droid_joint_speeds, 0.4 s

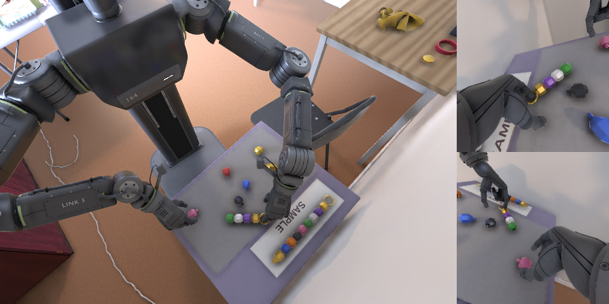R joints 96 52 -126 130 25 -47 112, 441 -110 43, -2 35 -94, 100 6 0, 26, tips 13 13 104, 13 66 105, 5 36 62, -9 34 56, -18 33 50. L joints 58 34 -67 83 79 -57 -1, 559 77 18, -21 -13 -97, -70 71 6, 26, tips 13 -12 105, 13 -66 106, 5 -37 62, -9 -34 55, -18 -33 50. Torso joints 657. Base. Camera 660 -50 711, -42 19 -89, 57 82 -9

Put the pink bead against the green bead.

[-0.20, -0.04, 0.00, -0.11, -0.22, 0.03, 0.09, 0.81, 0.000, 0.020, 0.000, 0.000, -0.019, 0.000, 0.000, 0.000, 0.000, 0.000, 0.000, 0.000, 0.000, 0.000, 0.000, 0.00, 0.00, 0.00, 0.00, 0.00, 0.00, 0.00, 0.67, 0.000, 0.000, 0.000, 0.000, 0.000, 0.000, 0.000, 0.000, 0.000, 0.000, 0.000, 0.000, 0.000, 0.000, 0.000, 0.000, 0.000, 0.000, 0.000]
